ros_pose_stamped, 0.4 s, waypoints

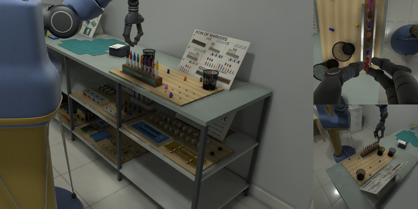R 536 -549 1016, -1 -2 -100, -57 82 -1, 10, tips 0 -14 176, 15 24 178, -15 14 178. Base. Camera -1261 -479 1462, 90 -11 -43, -10 -99 4
pose: {position: {x: 0.5358, y: -0.5487, z: 1.0161}, orientation: {x: 0.301, y: -0.954, z: 0.006, w: 0.005}}
gripper: {position: 0.0102}
thumb: {thumb_x: 0.0000, thumb_y: -0.0139, thumb_z: 0.1760}
index: {index_x: 0.0152, index_y: 0.0237, index_z: 0.1782}
middle: {middle_x: -0.0152, middle_y: 0.0138, middle_z: 0.1783}
base: {forward: 0.0000, left: 0.0000, turn_left: 0.000}

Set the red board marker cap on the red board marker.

pose: {position: {x: 0.5373, y: -0.5398, z: 1.0020}, orientation: {x: 0.309, y: -0.951, z: 0.001, w: 0.002}}
gripper: {position: 0.0000}
thumb: {thumb_x: 0.0000, thumb_y: -0.0078, thumb_z: 0.1736}
index: {index_x: 0.0152, index_y: 0.0238, index_z: 0.1781}
middle: {middle_x: -0.0152, middle_y: 0.0063, middle_z: 0.1755}
